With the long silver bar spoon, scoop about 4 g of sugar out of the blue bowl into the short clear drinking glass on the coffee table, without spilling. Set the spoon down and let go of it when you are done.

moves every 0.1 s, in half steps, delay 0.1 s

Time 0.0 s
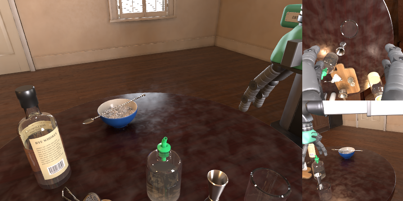C527 R557548321500600500540500408126t518426647i518574647m482574647r482426647e573487340

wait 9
R498500502t500501500i500499500m500499500r500501500
R491500511500498500500t500509500i500491500m500491500r500509500
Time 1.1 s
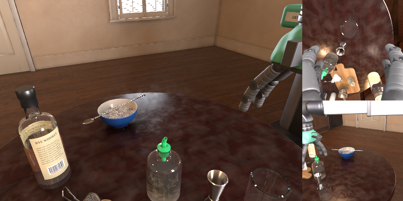C527 R557548321500600500540500408126t518426647i518574647m482574647r482426647e573487340

R478500526t500512500i500488500m500488500r500512500
R460500548500494500500t500511500i500489500m500489500r500511500
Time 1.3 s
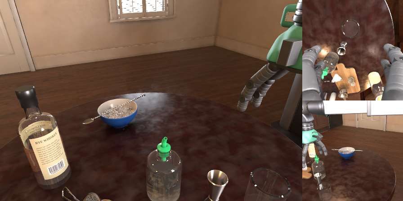C527 R555548323500600500541500409121t518431647i518568647m482568647r482432647e572487341

R446500567500492500500t500508499i500490499m500490499r500510499
R437500578500492500500t500506500i500489500m500489500r500511500
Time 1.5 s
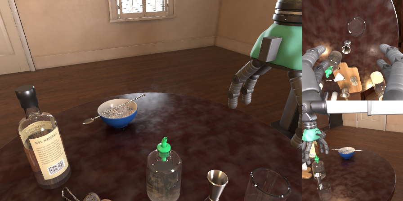C527 R550548329500600500543500410107t518439647i518561647m482561647r482439647e569487346

R433500580500490500500t500505500i500489500m500489500r500511500
R431500582500490500500t500506500i500488500m500488500r500512500
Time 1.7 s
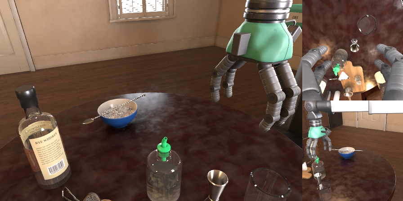C527 R544548338500600500546500411096t518443647i518555647m482555647r482446647e563487354

R431500582500490502500t500507500i500489497m500489497r500511497
R431500582500490502500t500508500i500489492m500489492r500511492
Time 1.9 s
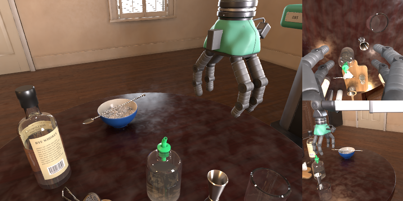C527 R536548347500600500550500413086t518446647i518548647m482548647r482452647e556487362

R433500582502492500500t500508500i500488486m500488486r500512486
R433500582502492500500t500509497i500488487m500488487r500512487
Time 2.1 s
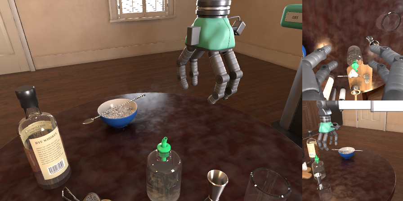C527 R529548357500600500553500415073t518451647i518540642m482540642r482460642e550487370

R431500582500490500500t500509493i500489491m500489491r500511491
R431500582500490502500t500509490i500489496m500489496r500511496
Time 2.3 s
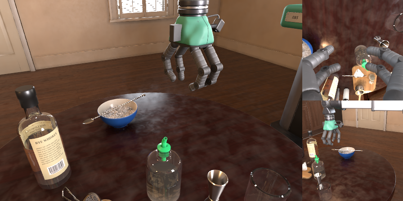C527 R521548366500600500556500417059t518457645i518532633m482532633r482468633e544487378

R433500580500490502500t500512487i500491499m500491499r500509499
R433500580502490500500t500511491i500495500m500495500r500505500
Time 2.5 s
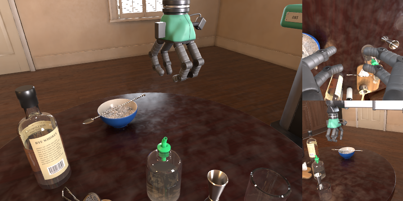C527 R514548375500600500559500419047t518463639i518526631m482526631r482474631e537487386

R431500582502492500500t500509494i500495500m500495500r500505500
R431500582500492502500t500506498i500496500m500496500r500504500
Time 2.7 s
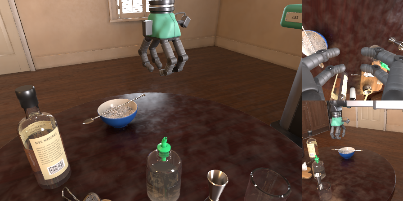C527 R507548384501600500562500422036t518471632i518523631m482523631r482477631e531487394

R431500582500490502500t500505499
R433500582500490500500t500506500
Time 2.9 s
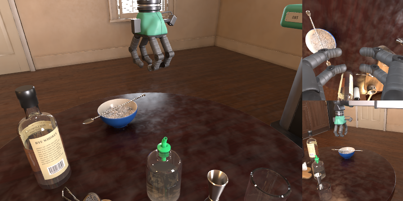C527 R499548394500600499565500424030t518474631i518520631m482520631r482480631e524487402

R433500582502490500500t500504499i500498499m500498499r500502499
R431500582502490500500t500507498i500492496m500492496r500508496
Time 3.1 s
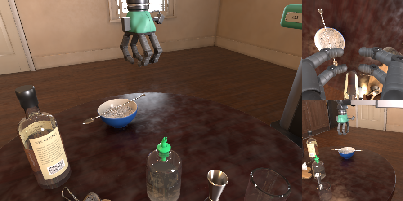C527 R492548403500600499568499426025t518478631i518519631m482519631r482481631e517487410

R431500580500492502500t500500499i500498499m500498499r500502499
R433500580500492502500t500504499i500494498m500494498r500506498
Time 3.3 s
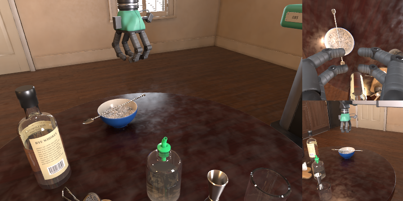C527 R484548412501600500570499429018t518481629i518515629m482515629r482485629e510487417

R435500580500490500500t500500501i500504502m500504502r500496502
R440500574500492500500
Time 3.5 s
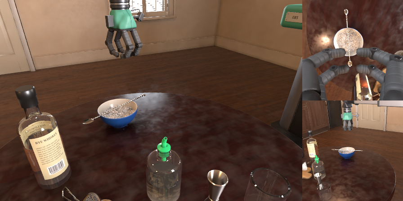C527 R477548421500600499573500431017t518481629i518514629m482514629r482486629e503487425

R447500563502494502500
R464500543502494502500
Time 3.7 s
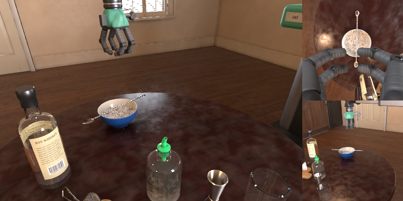C527 R471548429500600499575499433019t518482630i518517630m482517630r482483630e497487433

R478500526
R491500513
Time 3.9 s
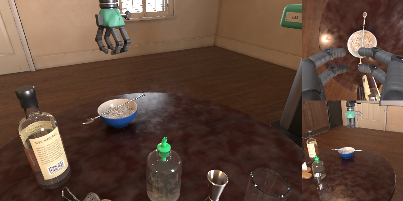C527 R468548433500600500576500435021t518482630i518518630m482518630r482482630e493487437

hold
hold
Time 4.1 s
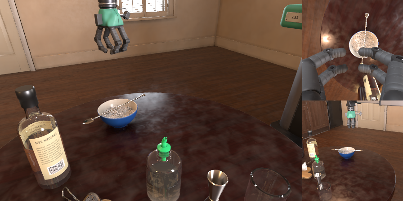C527 R467548434500600500576500435021t518482630i518518630m482518630r482482630e492487439

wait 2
R500500498
hold
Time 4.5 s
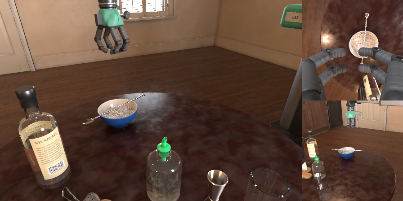C527 R467548434500600500576500435021t518482630i518518630m482518630r482482630e492487438

hold
hold
R509500489
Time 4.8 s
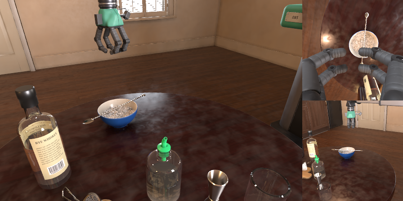C527 R467548434500600500576500435021t518482630i518518630m482518630r482482630e492487438

R520500476500502498500
R531500463500504498500
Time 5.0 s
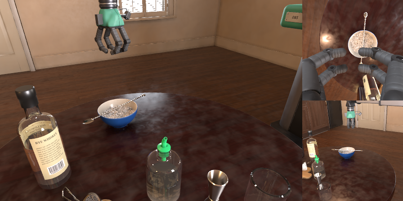C527 R468548432500600500576500435021t518482630i518518630m482518630r482482630e492487437

R534500457500506500500
R533500461
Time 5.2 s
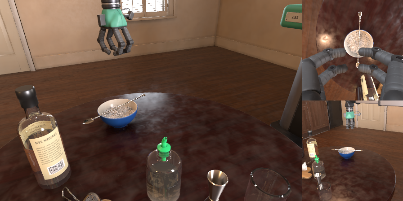C527 R472548428500600500575500433021t518482630i518518630m482518630r482482630e495487434

R524500472500502500500
R511500485
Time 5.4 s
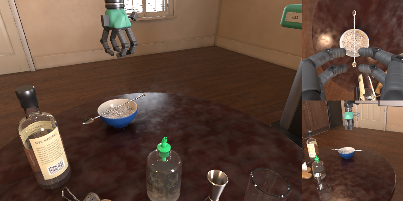C527 R475548424500600500574500432021t518482630i518518630m482518630r482482630e499487430

hold
hold
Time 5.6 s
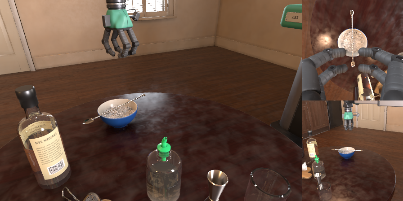C527 R476548423500600500574500432021t518482630i518518630m482518630r482482630e500487428

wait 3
R500500502
hold
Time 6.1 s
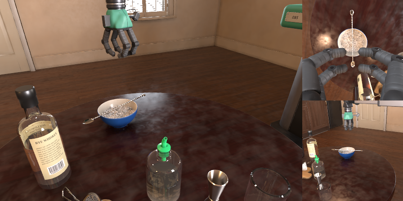C527 R476548423500600500574500432021t518482630i518518630m482518630r482482630e500487428

hold
hold
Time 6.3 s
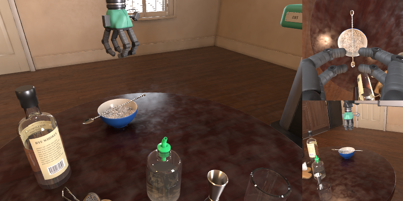C527 R476548423500600500574500432021t518482630i518518630m482518630r482482630e500487429

R500502500
R500512500e498512502
R500524500e498524502
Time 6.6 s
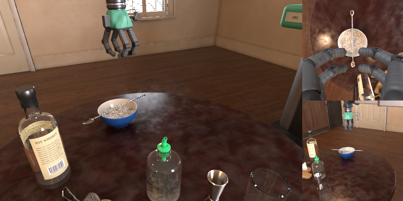C527 R476549423500600500574500432021t518482630i518518630m482518630r482482630e500487429

R500538500e498536502
R500548500e500542502
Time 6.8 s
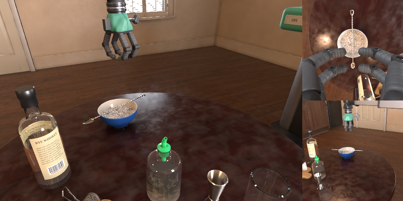C527 R476552423500600500574500432021t518482630i518518630m482518630r482482630e500489429

R500558500e498544500
R500556500e498544500
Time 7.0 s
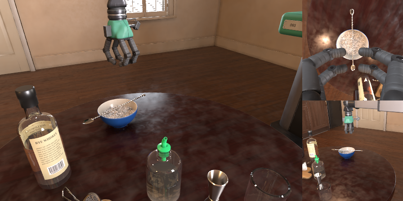C527 R476557423500600500574500432021t518482630i518518630m482518630r482482630e500494429

R500556500e498544500
R500556500e498542500
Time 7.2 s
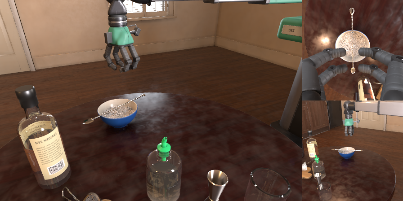C527 R476562423500600500574500432021t518482630i518518630m482518630r482482630e500499429

R500556500e498542500
R500558500e498542500
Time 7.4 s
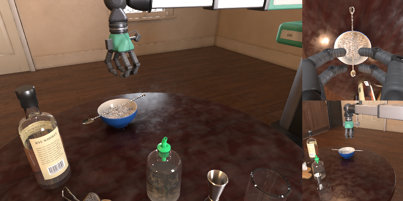C527 R476567423500600500574500432021t518482630i518518630m482518630r482482630e500504429

R500556500e498544500
R500556500e498544500
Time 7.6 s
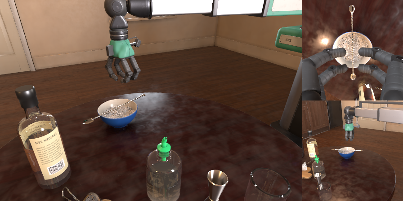C527 R476572423500600500574500432021t518482630i518518630m482518630r482482630e500509429

R500556500e498544500
R500556500e498544500
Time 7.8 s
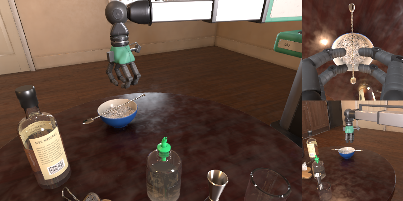C527 R476577423500600500574500432021t518482630i518518630m482518630r482482630e500514429

R500556500e498544500
R500548500e498544500
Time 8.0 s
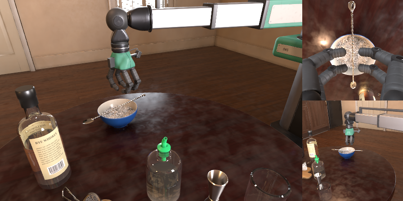C527 R476582423500600500574500432021t518482630i518518630m482518630r482482630e500519429

R500538500e498538500
R500520500e498520500
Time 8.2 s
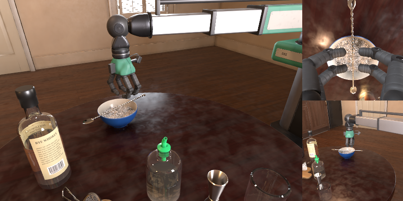C527 R476587423500600500574500432021t518482630i518518630m482518630r482482630e500524429

hold
hold
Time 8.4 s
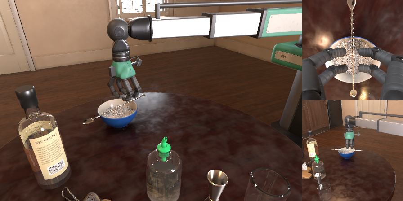C527 R476589423500600500574500432021t518482630i518518630m482518630r482482630e500527429

hold
hold
R498500498500502500500
